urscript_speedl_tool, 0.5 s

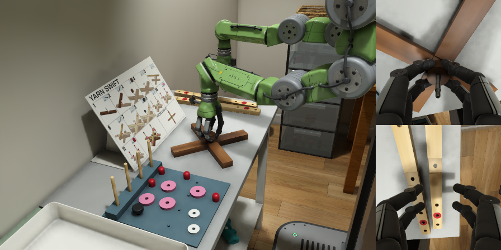R 135 619 1434, 0 100 0, 48 0 88, 51, tips 18 -34 147, 18 34 146, -18 34 146, -18 -34 146. L 48 657 1069, 0 100 0, 67 0 74, 9, tips 19 11 146, 18 -13 145, -18 -14 145, -18 13 145. Base. Camera 703, -3 49 87, 100 5 0

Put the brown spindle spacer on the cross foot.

speedl(in_tool([0.000, 0.000, 0.000, 0.00, 0.00, 0.00]), a=5) # right
rq_move(149) # right
set_thumb([0.000, 0.000, 0.000]) # right
set_index([0.000, 0.000, 0.000]) # right
set_middle([0.000, 0.000, 0.000]) # right
set_ring([0.000, 0.000, 0.000]) # right
speedl(in_tool([0.001, -0.001, -0.003, 0.00, 0.00, 0.00]), a=5) # left
rq_move(219) # left
set_thumb([0.002, 0.032, 0.009]) # left
set_index([-0.004, -0.042, 0.015]) # left
set_middle([-0.004, -0.045, 0.016]) # left
set_ring([-0.004, 0.045, 0.016]) # left
set_base([0.000, 0.000, 0.000])
